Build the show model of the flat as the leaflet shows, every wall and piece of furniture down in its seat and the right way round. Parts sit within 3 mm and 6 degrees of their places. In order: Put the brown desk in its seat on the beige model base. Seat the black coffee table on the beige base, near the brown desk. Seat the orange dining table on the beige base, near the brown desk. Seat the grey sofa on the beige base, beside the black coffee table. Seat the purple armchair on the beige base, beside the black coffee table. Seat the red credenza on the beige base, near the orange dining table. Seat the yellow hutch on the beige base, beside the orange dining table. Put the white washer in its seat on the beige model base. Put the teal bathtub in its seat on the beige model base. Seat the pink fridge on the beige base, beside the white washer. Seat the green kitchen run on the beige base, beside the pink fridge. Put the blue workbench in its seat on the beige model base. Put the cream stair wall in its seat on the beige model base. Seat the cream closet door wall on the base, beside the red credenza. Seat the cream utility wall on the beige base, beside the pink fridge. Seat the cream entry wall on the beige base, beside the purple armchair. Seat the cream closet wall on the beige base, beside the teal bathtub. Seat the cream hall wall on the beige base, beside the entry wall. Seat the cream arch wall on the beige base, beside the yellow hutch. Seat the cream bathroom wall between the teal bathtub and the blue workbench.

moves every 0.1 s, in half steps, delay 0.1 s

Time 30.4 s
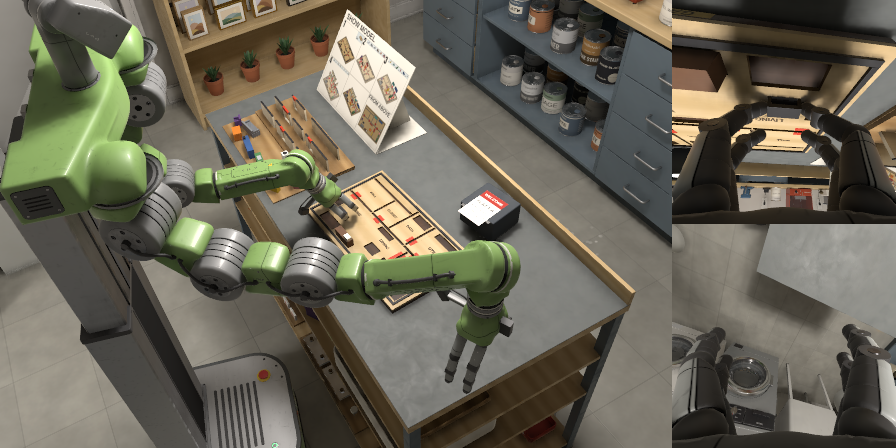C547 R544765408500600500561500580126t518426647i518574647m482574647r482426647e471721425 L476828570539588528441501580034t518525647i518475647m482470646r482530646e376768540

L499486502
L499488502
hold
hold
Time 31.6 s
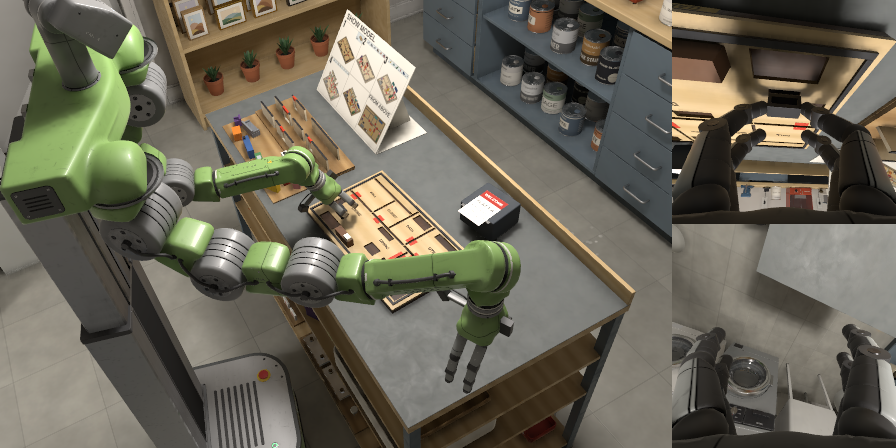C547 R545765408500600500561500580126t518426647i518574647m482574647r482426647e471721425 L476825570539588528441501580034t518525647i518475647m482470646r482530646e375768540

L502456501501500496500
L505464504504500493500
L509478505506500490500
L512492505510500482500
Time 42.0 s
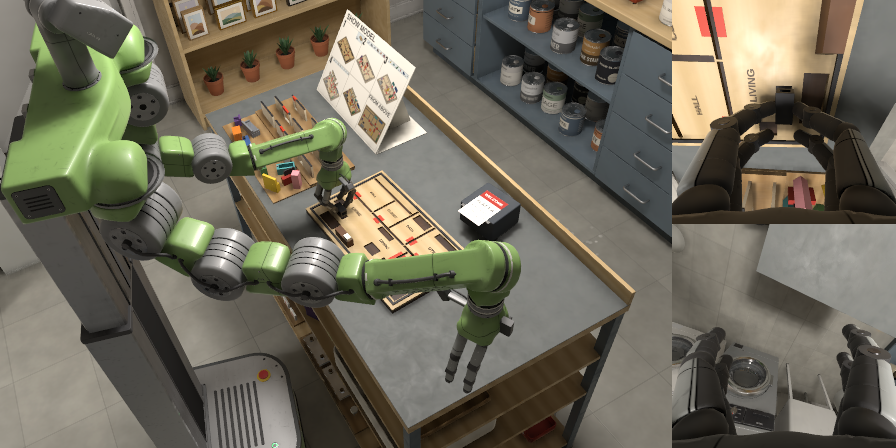C547 R545765408500600500560500580126t518426647i518574647m482574647r482426647e471721425 L472827572498600501415499447015t518516647i518484648m482480646r482520646e400756547

hold
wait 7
L499504502498500499500
L499510502
L499512502498500499500
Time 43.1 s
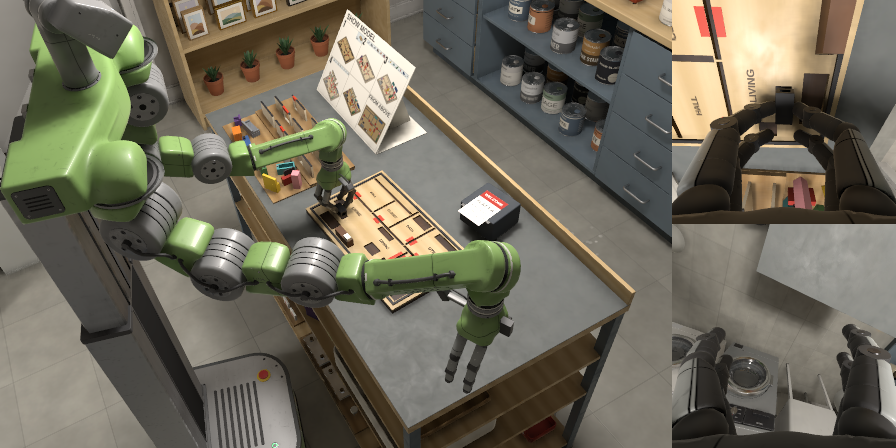C547 R544765408500600500561500580126t518426647i518574647m482574647r482426647e471721425 L472827572499600501415500447015t518516647i518484648m482480646r482520646e399756547

L499508502
L499506502
L499506502
L497506500
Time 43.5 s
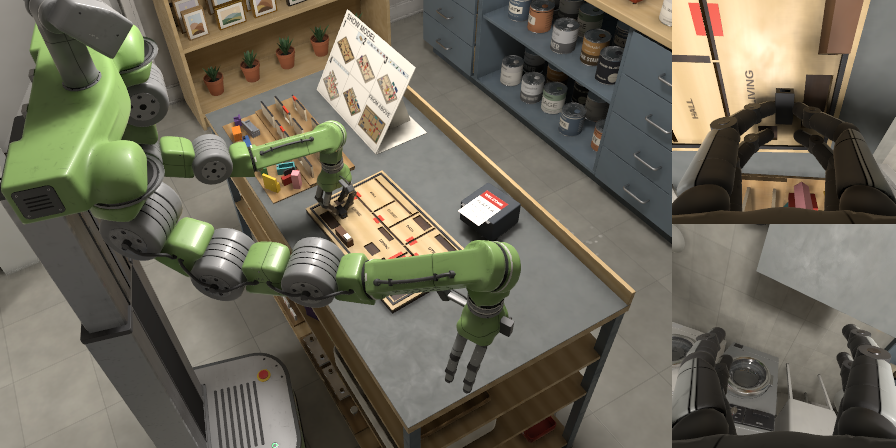C547 R545765408500600500561500580126t518426647i518574647m482574647r482426647e471721425 L472829572499600501415500447015t518516647i518484648m482480646r482520646e400757548

L497504500
L497502500
hold
hold
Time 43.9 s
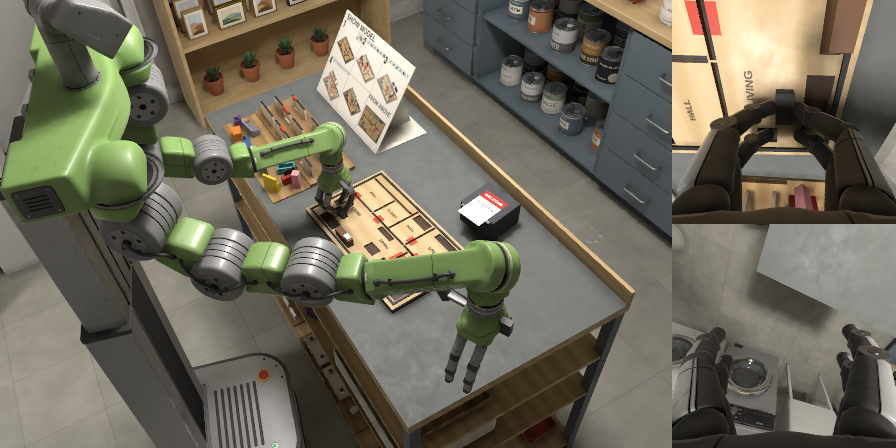C547 R544765408500600500561500580126t518426647i518574647m482574647r482426647e471721425 L472830572499600500415500447016t518516647i518484648m482480646r482520646e400758548

Lt500499500i500501500
Lt500501500i500501500
Li500499500m500499500r500501500
Lt500501500i500499500m500498500r500502500
Lt500502500i500498500m500497500r500503500
Lt500503500i500498500m500496500r500504500
Lt500509499i500489499m500491500r500509500
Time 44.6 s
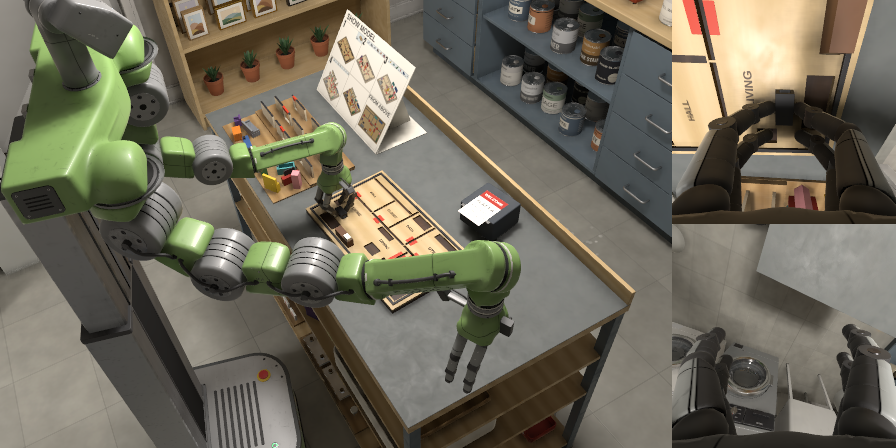C547 R545765408500600500561500580126t518426647i518574647m482574647r482426647e471721425 L472831572499600500415500447020t518518647i518482648m482479647r482522646e400758548

Lt500513499i500485499m500487500r500514500
Lt500513500i500486499m500488500r500513501
Lt500508500m500494500r500507500
Lm500499500r500501500
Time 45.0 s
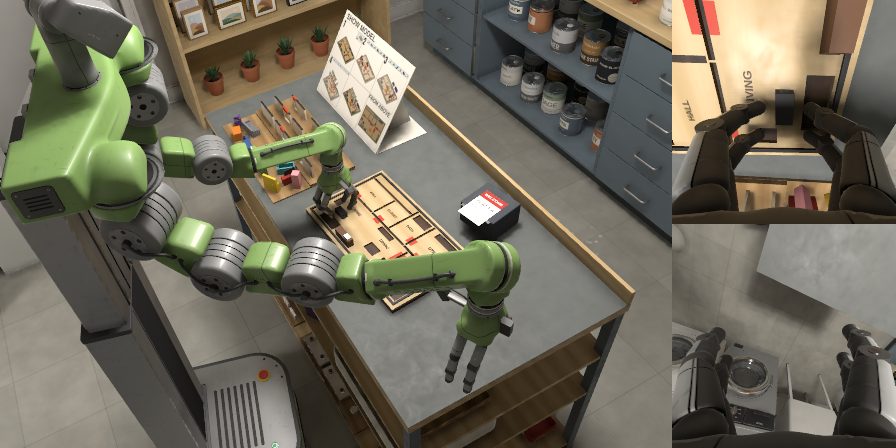C547 R544765408500600500561500580126t518426647i518574647m482574647r482426647e471721425 L472831572499600501415500447046t518531647i518469647m482467647r482534646e400758548

Lr500498500
hold
L499502502
hold
L497498500
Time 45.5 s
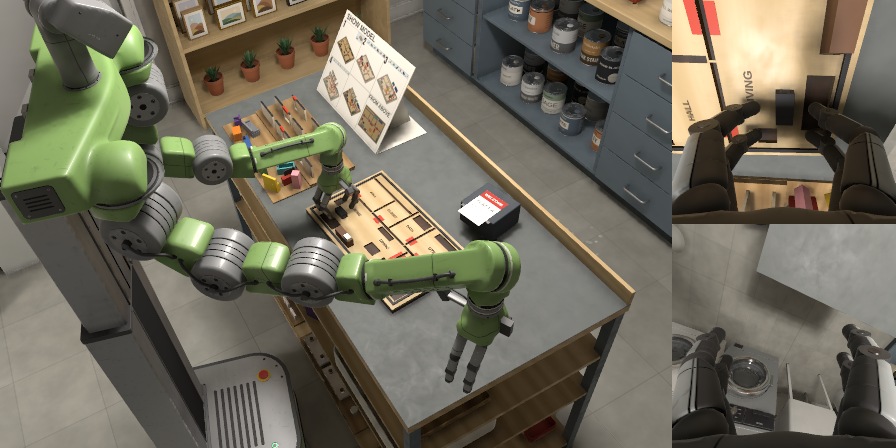C547 R545765408500600500561500580126t518426647i518574647m482574647r482426647e471721425 L472831572499600501415500447053t518535647i518465647m482465647r482535647e400758548

hold
L497496500
L497490503
L496478505
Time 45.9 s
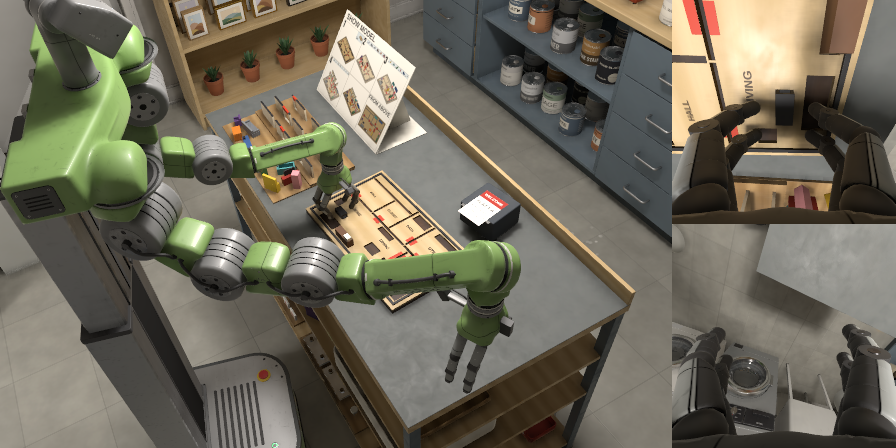C547 R545765408500600500561500580126t518426647i518574647m482574647r482426647e471721425 L472831572499600501415500447053t518535647i518465647m482465647r482535647e400758548

L489462512500496500500
L478444528500490500500
L458440554500482500500
L440450580500472500500e475488513
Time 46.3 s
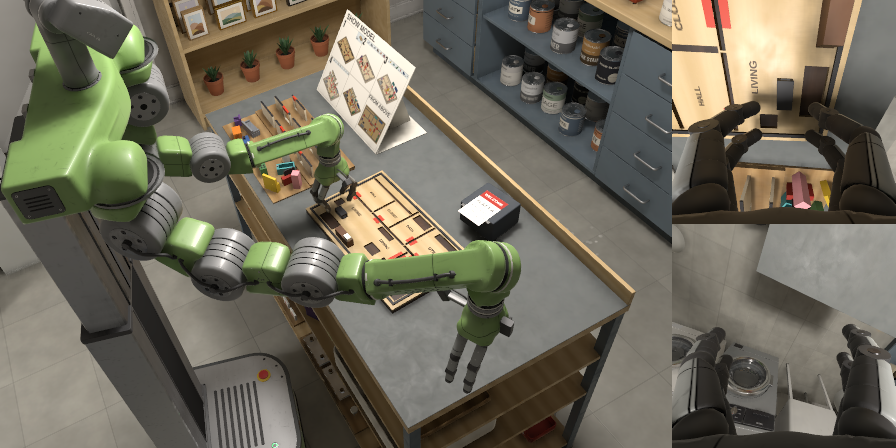C547 R545765408500600500561500580126t518426647i518574647m482574647r482426647e471721425 L470823575499600501417500445053t518535647i518465647m482465647r482535647e398755548

L427466598500466500500e477496517
L420482606499462502500
L418494609499462502500
L416500607502462501500
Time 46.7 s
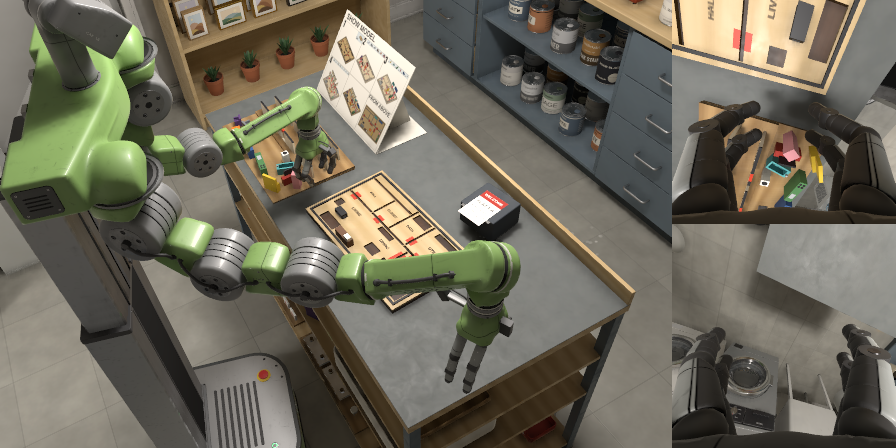C547 R544765408500600501561500580126t518426647i518574647m482574647r482426647e471721425 L456815594500600500432500427053t518535647i518465647m482465647r482535647e392753551

L415500606502462501500
L412500603502462501500
L409500601502462501500
L407500599503460500500
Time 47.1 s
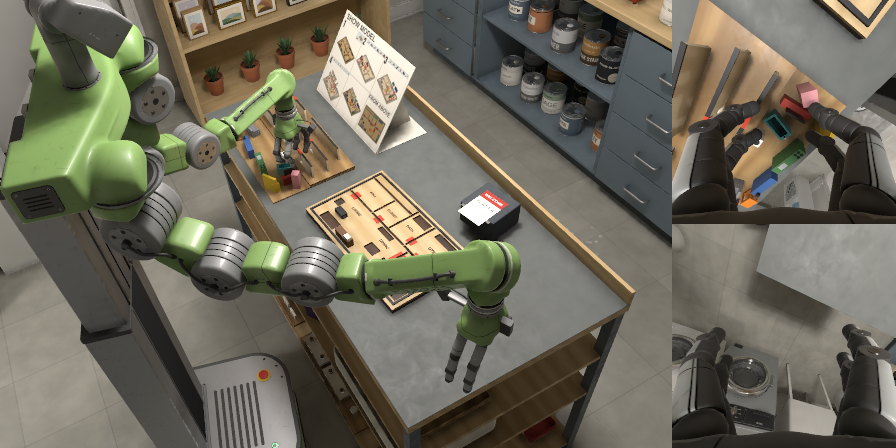C547 R545765408500600500561500580126t518426647i518574647m482574647r482426647e471721425 L439815616500600499455499411053t518535647i518465647m482465647r482535647e390752557

L404502597503460500500
L401502594502462501500
L400500593502462501500
Re502496501 L398500592502462501500e484498561
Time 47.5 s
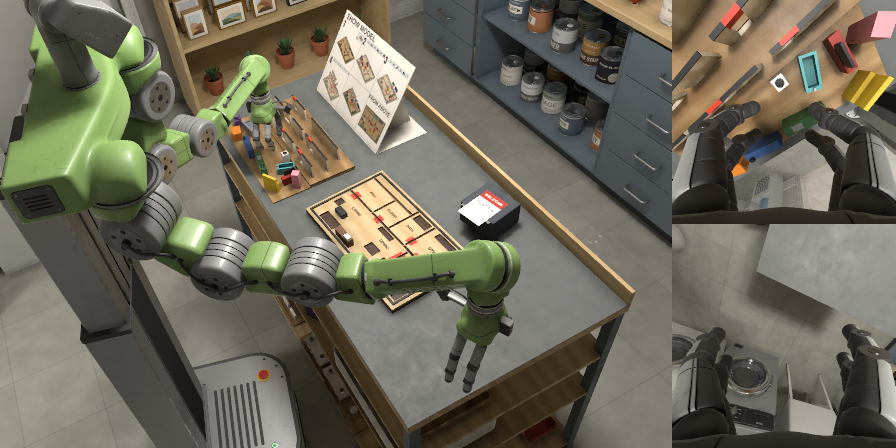C547 R544765408500600500561500580126t518426647i518574647m482574647r482426647e471721425 L419815636500600499482499402053t518535647i518465647m482465647r482535647e387751566

L398500589502462501500
L402502581502464501500
L411504574502468501500
L423506563503472500500
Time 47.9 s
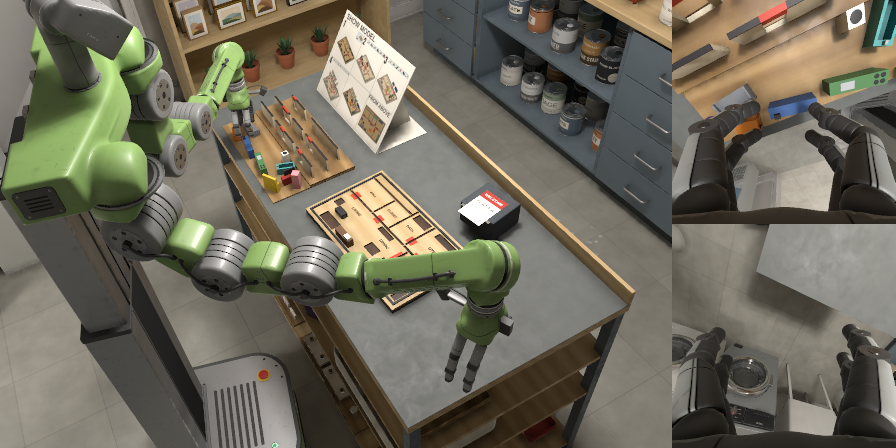C547 R544765408500600500560500580126t518426647i518574647m482574647r482426647e471721425 L398815655500600499509499400053t518535647i518465647m482465647r482535647e383750580

L441508549503478500500
L458510535502484501500
L476510521502492501500
L486508509502496501500
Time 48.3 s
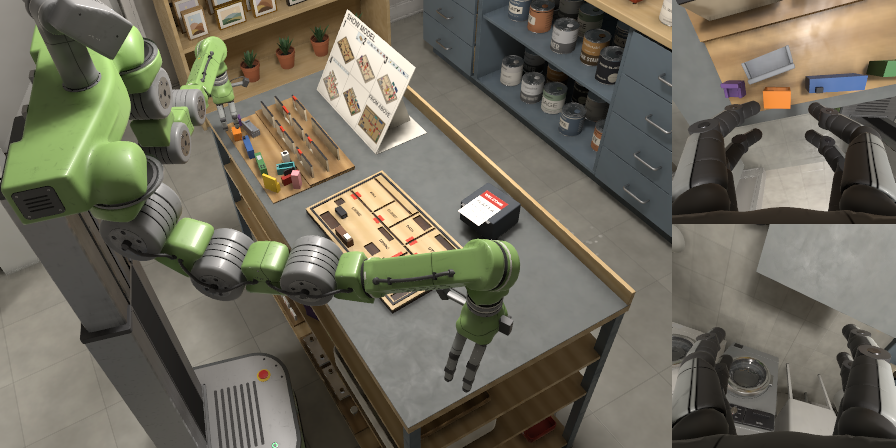C547 R544765408500600500560500580126t518426647i518574647m482574647r482426647e471721425 L385817666501600499526499403053t518535647i518465647m482465647r482535647e379747590

hold
L498500499
hold
L498500499
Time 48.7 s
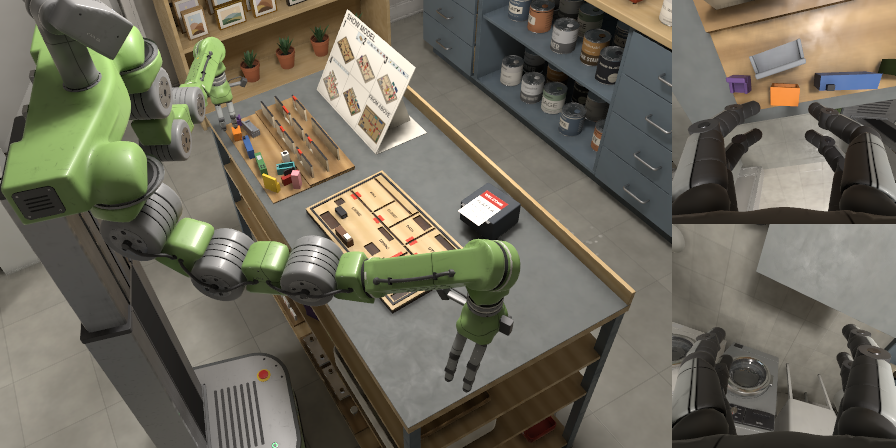C547 R544765408500600500560500580126t518426647i518574647m482574647r482426647e471721425 L383819667500600500528500404053t518535647i518465647m482465647r482535647e378747591

hold
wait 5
L500498497
hold
hold
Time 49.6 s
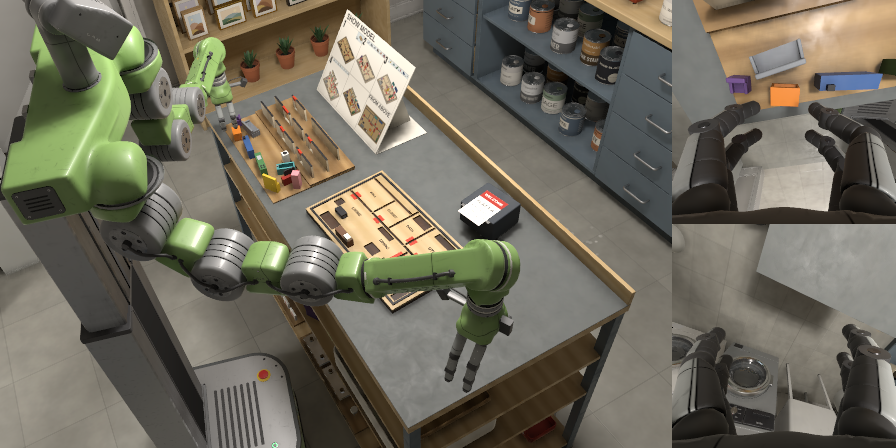C547 R544765408500600500561500580126t518426647i518574647m482574647r482426647e471721425 L383819667500600500527500404053t518535647i518465647m482465647r482535647e378747591

hold
L498508499e500494500
L500518497
L498532499
L498542499500502500500
